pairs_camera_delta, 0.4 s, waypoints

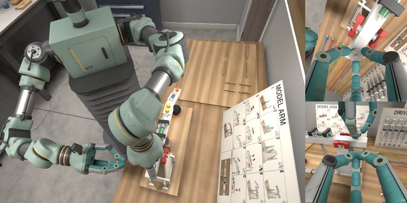R -100 191 568, 99 13 1, -13 99 -8, 0, tips 0 -8 146, 6 4 147, -7 4 147. L -5 184 540, 14 61 78, 71 -61 35, 25, tips 0 20 146, 18 -10 147, -18 -10 146. Base. Camera 799, -13 -58 -81

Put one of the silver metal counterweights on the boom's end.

R: position x=+0 y=+0 z=+0 rotation rx=+0.0 ry=-0.1 rz=+0.1 thumb thumb_x=+0 thumb_y=+4 thumb_z=-2 index index_x=-4 index_y=-2 index_z=-3 middle middle_x=+5 middle_y=-3 middle_z=-3 | L: position x=+2 y=+8 z=+11 rotation rx=+0.2 ry=+0.1 rz=-0.2 grip=-14 thumb thumb_x=+0 thumb_y=-2 thumb_z=-1 index index_x=-4 index_y=+2 index_z=-1 middle middle_x=+4 middle_y=+2 middle_z=-2 | base forward=+0 left=-1 turn_left=-0.1
